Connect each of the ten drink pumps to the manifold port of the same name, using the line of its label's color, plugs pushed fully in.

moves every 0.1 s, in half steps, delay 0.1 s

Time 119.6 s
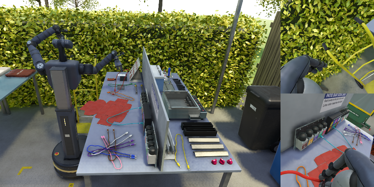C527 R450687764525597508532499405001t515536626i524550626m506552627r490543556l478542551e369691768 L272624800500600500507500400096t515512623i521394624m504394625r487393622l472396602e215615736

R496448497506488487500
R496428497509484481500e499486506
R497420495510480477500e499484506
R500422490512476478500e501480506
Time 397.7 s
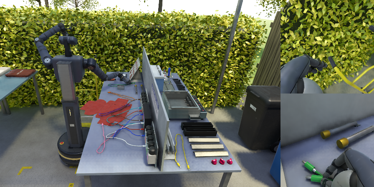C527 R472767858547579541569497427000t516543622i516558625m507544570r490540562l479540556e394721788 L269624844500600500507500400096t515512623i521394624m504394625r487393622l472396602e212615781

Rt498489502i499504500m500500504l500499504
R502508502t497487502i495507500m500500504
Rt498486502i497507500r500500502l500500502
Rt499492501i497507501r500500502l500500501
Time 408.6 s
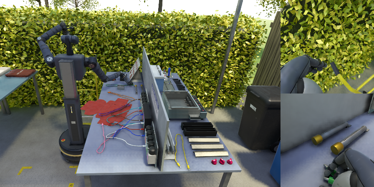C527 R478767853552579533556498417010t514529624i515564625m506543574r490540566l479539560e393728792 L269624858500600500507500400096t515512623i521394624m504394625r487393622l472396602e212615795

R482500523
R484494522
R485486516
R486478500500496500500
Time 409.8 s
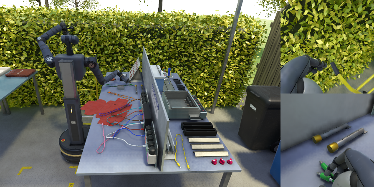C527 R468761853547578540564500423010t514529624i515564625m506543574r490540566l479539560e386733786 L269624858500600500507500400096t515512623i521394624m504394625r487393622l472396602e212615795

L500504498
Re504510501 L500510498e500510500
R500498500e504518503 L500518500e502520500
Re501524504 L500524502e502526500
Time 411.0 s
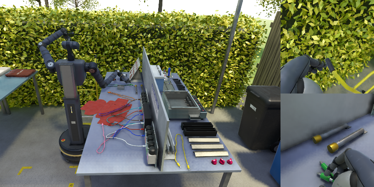C527 R468761853548579540564500423010t514529624i515564625m506543574r490540566l479539560e388748788 L269640859500600500507500400096t515512623i521394624m504394625r487393622l472396602e212632795

R500500500e503520507 L500524500e500524500
Re503516505 L500518500e502518500
R500502500 L500512500e500512500
hold
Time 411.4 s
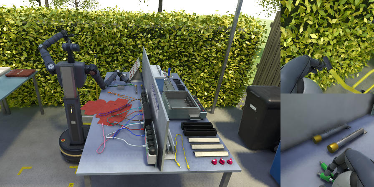C527 R468761853548578540564500423010t514529624i515564625m506543574r490540566l479539560e388753790 L269646859500600500507500400096t515512623i521394624m504394625r487393622l472396602e212637795

R500500500
L500500498
hold
hold
R503500496498508500500
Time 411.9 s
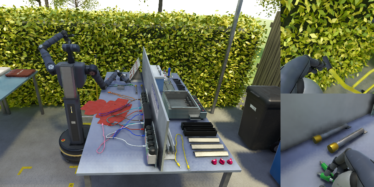C527 R469761853548578540564500423010t514529624i515564625m506543574r490540566l479539560e389753790 L269646858500600500507500400096t515512623i521394624m504394625r487393622l472396602e212638795

R507500493498520500500
R513502494500528500500
R516502493498532500500
R516502491498534500500
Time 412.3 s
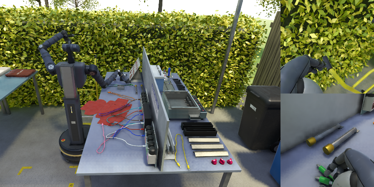C527 R471761851553579531550500414010t514529624i515564625m506543574r490540566l479539560e389750794 L269646858500600500507500400096t515512623i521394624m504394625r487393622l472396602e212638795

R516502491498536500500
R516500491498536500500
R516500491498534500500
R514500492500528500500
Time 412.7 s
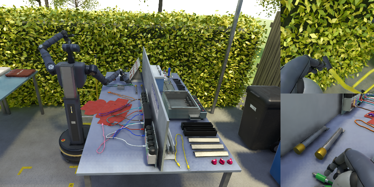C527 R474761849559579516528498404010t514529624i515564625m506543574r490540566l479539560e392743803 L269646858500600500507500400096t515512623i521394624m504394625r487393622l472396602e212638795

R511500496500522500500
R505500497
R500500498500504500500
hold
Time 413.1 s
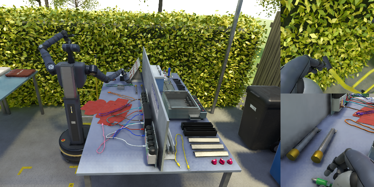C527 R477761847561579506512498401010t514529624i515564625m506543574r490540566l479539560e396736807 L269646859500600500507500400096t515512623i521394624m504394625r487393622l472396602e212638795

hold
R507510493
R513520486
R510522490
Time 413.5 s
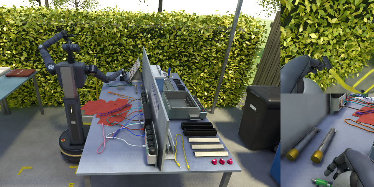C527 R477763846561579505512498401010t514529624i515564625m506543574r490540566l479539560e396736807 L269646859500600500507500400096t515512623i521394624m504394625r487393622l472396602e212638795

R503520496500500502500
R498520500
R498518502500500500500
R500512500t501500500
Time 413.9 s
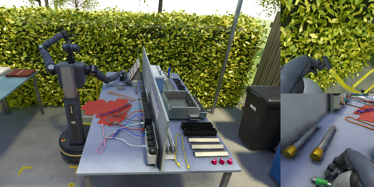C527 R478767845561579505512497401010t515529624i515564625m506543574r490540566l479539560e397737806 L269646858500600500507500400096t515512623i521394624m504394625r487393622l472396602e212638795

R500506500
Rt499499501
hold
hold
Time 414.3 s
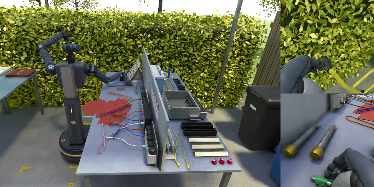C527 R478768845561579505511498401009t517530624i515564625m506543574r490540566l479539560e397737806 L269646858500600500507500400096t515512623i521394624m504394625r487393622l472396602e212638795

Rt498498500
Rt498504500i500497500
Rt498505500
Ri500496500
Rt498506499i500496500
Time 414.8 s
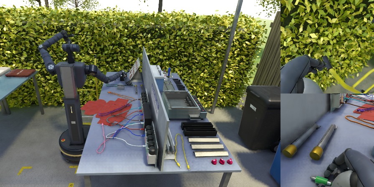C527 R478768845561579505512498401008t517531625i515563625m506543574r490540566l479539560e397737806 L269646858500600500507500400096t515512623i521394624m504394625r487393622l472396602e212638795

Rt498506499i500496500
Rt498502499i501496500
Rt499512496i502489496m500500499r500500499l500500499
Rt500525490i504477490m500500497r500500497l501500497
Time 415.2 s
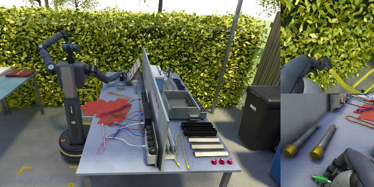C527 R478768846561579505512498401002t517534625i515560626m506543574r490540566l479539560e397737806 L269646858500600500507500400096t515512623i521394624m504394625r487393622l472396602e212638795

Rt502535483i506469483
Rm500500497r500500497
Ri501469483m500500497r500500497l501500498
Rt504533484m500500497l501500498
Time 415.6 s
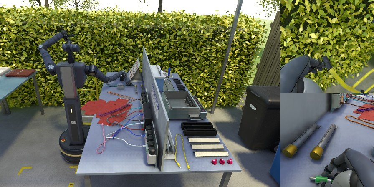C527 R478768846561579505511498401000t516537624i518558625m506543571r490540563l479539557e397737806 L269646858500600500507500400096t515512623i521394624m504394625r487393622l472396602e212638795

Rm500500497r500500497l500500498
Rt505533484m500500497r500500497l500500498
hold
R500504500m500500497r500501497l500501498
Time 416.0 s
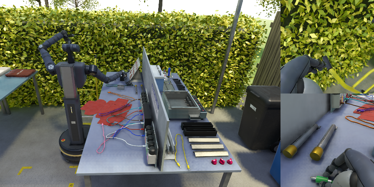C527 R478768845561579505511498401000t516537624i517558625m506544568r490540560l479539554e397737806 L269646858500600500507500400096t515512623i521394624m504394625r487393622l472396602e212638795

R500496500e500492500 L502492500e500492500
R500480500e500476500 L502476500e500476500
R500462500t505530486i505472486m500501498r500501499l500501499e500462500 L500460500e502462500
R498450498t504522491i503479491m500501498r500501499l500501498e500458500 L498450498e504456501
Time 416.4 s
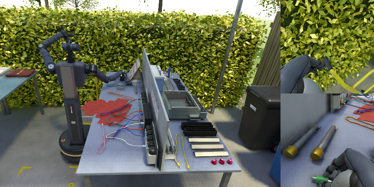C527 R478766846561579505512497401000t516537624i516558625m506544565r490541557l479540552e397735806 L269644859500600500507500400096t515512623i521394624m504394625r487393622l472396602e212635795

R498448498t504515495i502486495m500501498e500458500 L498450498e504456501
R500454500r499501499l500501499e500458500 L500456500e502456500
R500460502i498485494r499501499e502458500 L500460502e500458500
R500460500i501485494r499502499e500458500 L500460500e500460500
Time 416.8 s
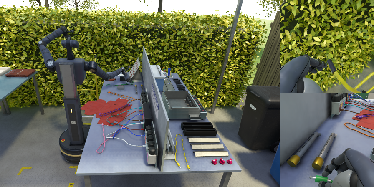C527 R478755845561579505512497401001t517536624i517559625m506545563r490542556l478541551e397726806 L269633858500600500507500400096t515512623i521394624m504394625r487393622l472396602e212626795

R500460498e500458500 L500460500e500460500
R500466500e500458500 L500468498e496462499
R500480500e500470500 L498482498e494474499
hold
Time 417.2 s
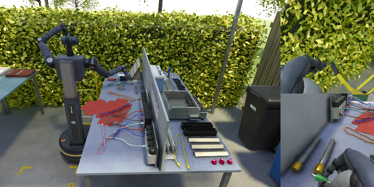C527 R478747845561579505512497401000t519536624i516559625m506545563r489543555l478542550e397716806 L269625858500600500507500400096t515512623i521394624m504394625r487393622l472396602e212617795

L500500502
hold
Rt500515494
hold
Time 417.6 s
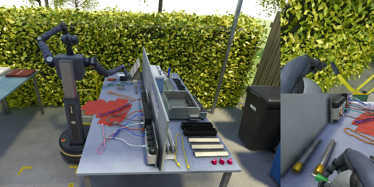C527 R478746845561579505512497401000t519536624i516559625m506545563r489543555l478542550e397715806 L269624859500600500507500400096t515512623i521394624m504394625r487393622l472396602e212615795

R494492501500494498500
R484482501503486496500
R475474502505478495500
R467466504506470491500
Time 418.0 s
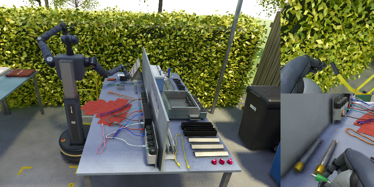C527 R477744846562578509517498401000t519536624i516559625m506545563r489543555l478542550e394718804 L269624859500600500507500400096t515512623i521394624m504394625r487393622l472396602e212615795

R463462504506466489500
R463460504506464489500
R465458504506466489500t500518493i503482492
R465456504506466489500t501521492i504478491
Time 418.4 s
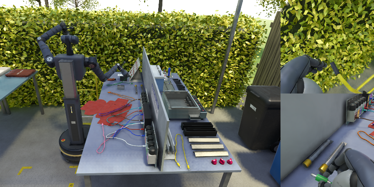C527 R469736847562573528541501409000t519536624i516559625m506545563r489543555l478542550e387729794 L269624859500600500507500400096t515512623i521394624m504394625r487393622l472396602e212615795

R463448502508468487500t501525490i505476489e499528449
R461440501510468488500t501528488i505473487e518522444
R462432499511468486500t502530485i507470484e516518452
R460422495513472484500t502531484i507468482e506514465
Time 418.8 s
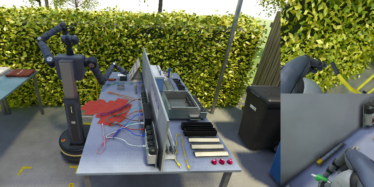C527 R461726849560566546560501420000t519537624i516559625m506545563r489543555l478542550e386735783 L269624859500600500507500400096t515512623i521394624m504394625r487393622l472396602e212615795

R460416495517474485500i507468483e502510474
R462412495517478485500e505504485
R467410494517482485500e502500498
R472408495517484485500e494496513
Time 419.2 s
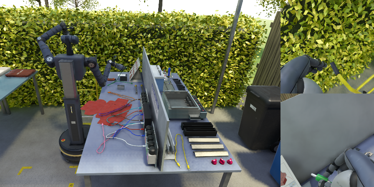C527 R451705848554551566577501436000t519538624i516559625m506545562r489543555l478542550e387737777 L269624859500600500507500400096t515512623i521394624m504394625r487393622l472396602e212615795

R474408496519488487500e498492524
R476408496518492489500e509486532
R478406498518492489500e514480537
R480406499518492489500e515476541
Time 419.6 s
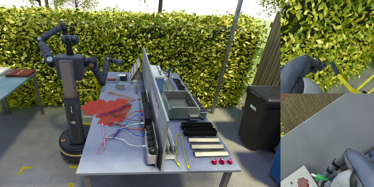C527 R445684848552536578583501444000t519538624i516559625m506545562r489543555l478542550e388735782 L269624859500600500507500400096t515512623i521394624m504394625r487393622l472396602e212615795

R480406497516494489500e515472543
R478406496516494489500t501530485i507468482e516468545
R478406498518494489500e516464549
R482406497518494489500e517458552
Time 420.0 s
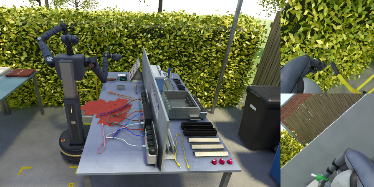C527 R440662847550521584586501449000t519538624i516559625m506545563r489543555l478542550e391728792 L269624859500600500507500400096t515512623i521394624m504394625r487393622l472396602e212615795

R486404498516494491500e517450554
R492402501514496492500e518442558
R496402501512496492500e518436558
R500404500512498492500e517432554
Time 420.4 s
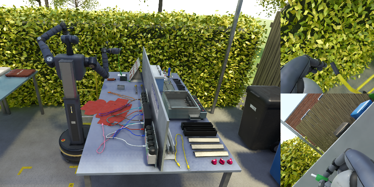C527 R437640847548507588588501452000t518538624i516559625m506545563r489543555l478542550e395717805 L269624859500600500507500400096t515512623i521394624m504394625r487393622l472396602e212615795

R500402500511500494500e513428551
R502402502511500494500e512424545
R502402502511498494500e511424541
R502402500511498494500e508424536
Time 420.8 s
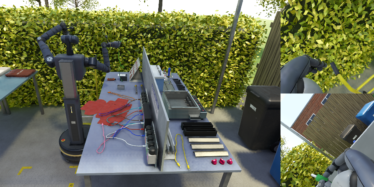C527 R437618848547497588588500453000t518538624i516559625m506545563r489543555l478542550e398701816 L269624859500600500507500400096t515512623i521394624m504394625r487393622l472396602e212615795

R502402500511500494500e509422530
R500402502511498494500e506422525
R502402500511498494500e504424521
R505402497511500494500
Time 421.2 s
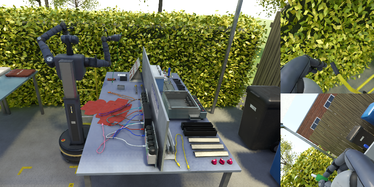C527 R438596848546488588589500454000t518538624i516559625m506545563r489543555l478542550e399683823 L269624859500600500507500400096t515512623i521394624m504394625r487393622l472396602e211615795

R509404493511504494500t500530486i507467482
R516406489509508493500
R524408480507510495500
R531412471507514495500e516428493
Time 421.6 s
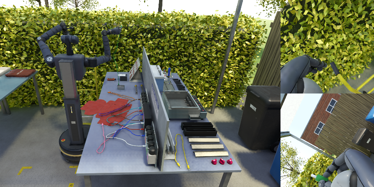C527 R440574847548480585587500451000t517537624i516558625m506545562r489543555l478542550e399665826 L269624859500600500507500400096t515512623i521394624m504394625r487393622l472396602e211615795

R539422460507520497500t503531484e523436486
R547436449505524497500e525446482
R551456438502526498500e530462479
R551474430500528500500t506532484i507470483
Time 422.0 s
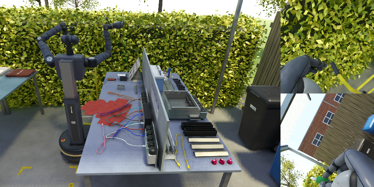C527 R448558840557476578581500441000t514537624i516557625m506545562r489543555l478542550e404650824 L269624859500600500507500400096t515512623i521394624m504394625r487393622l472396602e211615795

R552486424500530500500
R552492422500530498500
R553496420500530498500
R551496419502530500500e544500469
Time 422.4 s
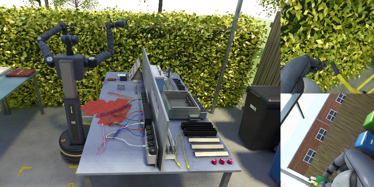C527 R462553821575475562564500423000t515537624i516557625m506545562r489543555l478542550e411646819 L269624859500600500507500400096t515512623i521394624m504394625r487393622l472396602e212615795

R545496418502530500500
R536496413500532500500
R526498409500532500500
R518498408500530500500
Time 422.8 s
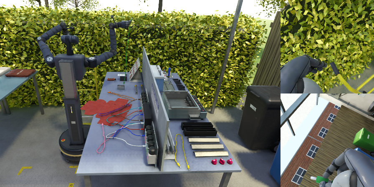C527 R472552802587475542544500410000t515537624i516557625m506545562r489543555l478542550e420645812 L269624859500600500507500400096t515512623i521394624m504394625r487393622l472396602e212615795

R516498407500530500500
R516500405500530500500t507532484e535498463
R516500405500530500500e535500461
R516500405500530500500e533500461
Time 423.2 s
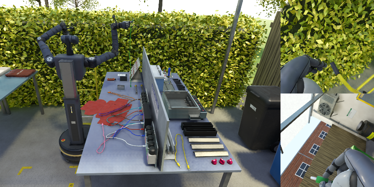C527 R477552781594475521522500402000t515537624i516557625m506545562r489543555l478542550e427645805 L269624859500600500507500400096t515512623i521394624m504394625r487393622l472396602e212615795

R512500407500528500500e531500461
R504500407500528500500e527498464
R494502408502528502500e522496467
R486502406501528504500e520492467
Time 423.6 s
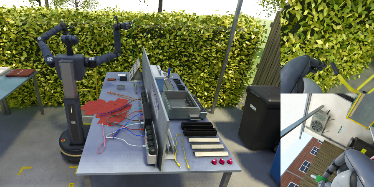C527 R480552759597475500500500400000t518536624i516557624m506545562r489543555l478542550e434644797 L269624858500600500507500400096t515512623i521394624m504394625r487393622l472396602e212615795

R484502428502522502500
R492502466
R499500496500502500500
hold
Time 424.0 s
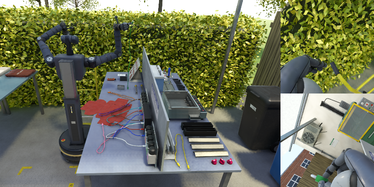C527 R478553743596477485485501401000t518536624i516557624m506545562r489543555l478542550e437643792 L269624858500600500507500400096t515512623i521394624m504394625r487393622l472396602e212615795

hold
hold
hold
R489500459502512502500
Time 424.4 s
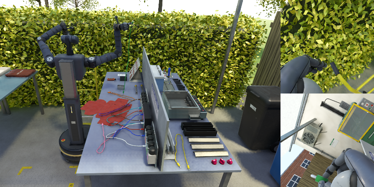C527 R478553744596477485485500401000t518536624i516557624m506545562r489543555l478542550e437643792 L269624859500600500507500400096t515512623i521394624m504394625r487393622l472396602e212615795

R477502421501522504500
R474504404501524506500
R474504406501526506500t502526489i505477489
R478504419501524504500t501520492i503482492e514492468
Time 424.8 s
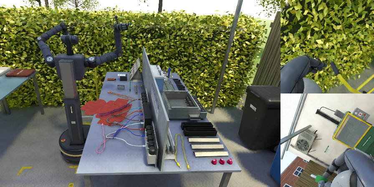C527 R474553729594480473472500404000t518536624i516557624m506545562r489543555l478542550e438641788 L269624859500600500507500400096t515512623i521394624m504394625r487393622l472396602e212615795

R483504436500518502500t502523490i504479490e513496470
R490502464500510500500t502527488i505476488
Rt503529487i506473486
R500498502500502500500t503532484i506470483
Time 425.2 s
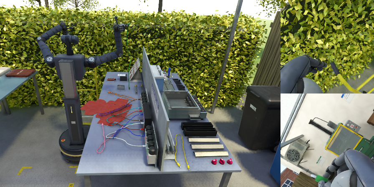C527 R470554714590483460460500409000t518536624i516557625m506545562r489543555l478542550e441640783 L269624858500600500507500400096t515512623i521394624m504394625r487393622l472396602e212615795

hold
hold
hold
hold
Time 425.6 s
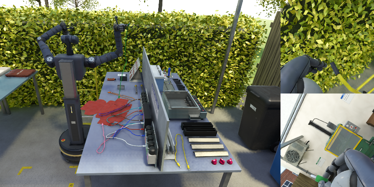C527 R470554715590483459459500409000t518537624i516557624m506545562r489543555l478542550e441640783 L269624859500600500507500400096t515512623i521394624m504394625r487393622l472396602e212615795

B498500500
B493500500
R498500498 B487500500
B482500500
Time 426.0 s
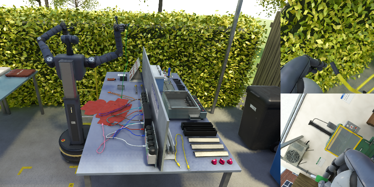C527 R470554714590483459459500409000t518537624i516557624m506545562r489543555l478542550e441640782 L269624858500600500507500400096t515512623i521394624m504394625r487393622l472396602e212615794

B476500500
Rt503530486i505472485 B471500500
Rt502522491i504479491 B466500500
Rt501514495i502487495m500501499 B462500500
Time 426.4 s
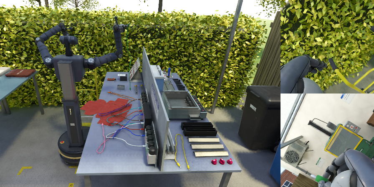C527 R471554704590483459459500409000t518537624i516557624m506545562r489543555l478542550e442640771 L270624847500600500507500400096t515512623i521394624m504394625r487393622l472396602e212615784

B457500500
B452500500
Rm500500501 B448500500
B445500500
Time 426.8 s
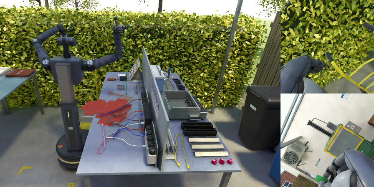C527 R472554685590483459459500409001t518536624i516558625m507546562r489543555l478542550e443640752 L271624829500600500507500400096t515512623i521394624m504394625r487393622l472396602e214615765

B442500500
B438500500
B435500500
B433500500
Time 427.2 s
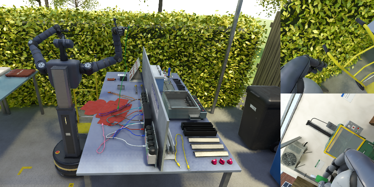C527 R474554659590483459459500409001t518536624i516558625m507546563r489543555l478542550e444640726 L273624803500600500507500400096t515512623i521394624m504394625r487393622l472396602e215615739

B431500500
B430500500
B429500500
B428500500
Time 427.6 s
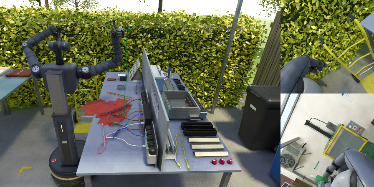C527 R476554628590483459459500409001t518536624i516558625m507546563r489543555l478542550e446640696 L275624772500600500507500400096t515512623i521394624m504394625r487393622l472396602e217615708

B427500500
B428500500
B429500500
B429500500
